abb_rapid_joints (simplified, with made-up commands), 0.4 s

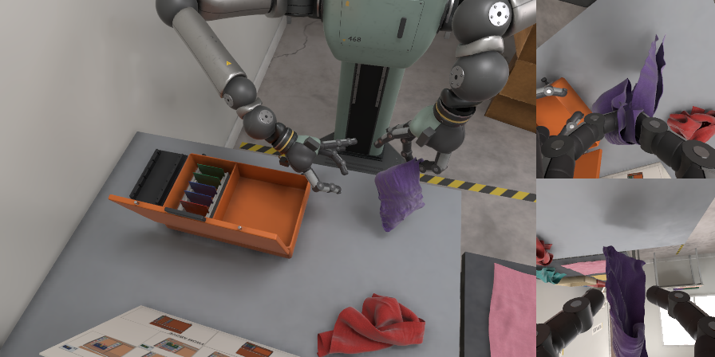R joints 114 47 -123 111 -13 24 -4, 544 -15 153, 9 82 -56, -99 11 0, 36, tips 0 -28 145, 23 103 129, 0 26 146, -23 103 129. L joints 139 25 -122 91 -72 47 28, 549 131 271, 1 -16 -99, 58 80 -13, 0, tips 0 10 143, 23 -87 141, 0 -6 144, -23 -77 145. Torso joints 589. Base. Camera 1040 26 896, -51 -23 -83, -29 95 -9
T_ROB_R: MoveAbsJ [114.2,46.7,-123.1,110.9,-13.1,24.0,-4.2], v10, fine, tool0;
T_ROB_R: g_MoveTo 36.5;
T_ROB_R: Set_thumb [0.0,-28.2,144.8];
T_ROB_R: Set_index [23.0,102.7,129.0];
T_ROB_R: Set_middle [0.0,26.0,146.4];
T_ROB_R: Set_ring [-23.0,102.8,129.0];
T_ROB_L: MoveAbsJ [139.2,24.9,-121.6,90.9,-71.8,47.3,28.5], v10, fine, tool0;
T_ROB_L: g_MoveTo 0.0;
T_ROB_L: Set_thumb [0.0,10.1,143.4];
T_ROB_L: Set_index [23.0,-86.8,141.5];
T_ROB_L: Set_middle [0.0,-6.4,144.0];
T_ROB_L: Set_ring [-23.0,-77.3,145.1];
Set_torso [589.1];
Set_base [0.0,0.0,0.0];

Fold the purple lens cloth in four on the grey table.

T_ROB_R: MoveAbsJ [114.5,47.5,-122.6,113.5,-13.2,20.4,-2.6], v30, fine, tool0;
T_ROB_R: g_MoveTo 36.8;
T_ROB_R: Set_thumb [0.0,-28.7,145.3];
T_ROB_R: Set_index [23.0,103.0,128.7];
T_ROB_R: Set_middle [0.0,25.8,146.4];
T_ROB_R: Set_ring [-23.0,102.6,128.6];
T_ROB_L: MoveAbsJ [138.7,25.1,-119.9,92.1,-73.2,44.6,46.7], v20, fine, tool0;
T_ROB_L: Set_thumb [0.0,-7.6,134.4];
T_ROB_L: Set_index [23.0,-88.8,140.0];
T_ROB_L: Set_middle [0.0,17.6,129.9];
T_ROB_L: Set_ring [-23.0,-77.4,145.0];
